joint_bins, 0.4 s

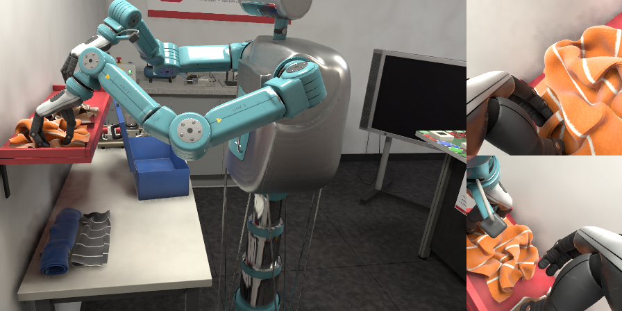R joints 82 7 -52 81 44 -93 37, 560 -4 509, 8 3 -100, 94 32 9, 50, tips 15 14 125, 21 80 126, 4 79 125. L joints 65 13 -37 77 20 -94 39, 617 157 400, 2 0 -100, -99 -16 -2, 29, tips 15 -24 125, 21 -69 126, 4 -69 125. Torso joints 530. Base. Camera 405 1156 768, -21 -90 -37, -98 20 6

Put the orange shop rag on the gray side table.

128 128 128 128 128 128 128 133 128 128 128 128 128 128 128 128 128 126 129 127 130 126 130 129 78 128 128 128 128 128 128 128 128 128 128 128 128 128
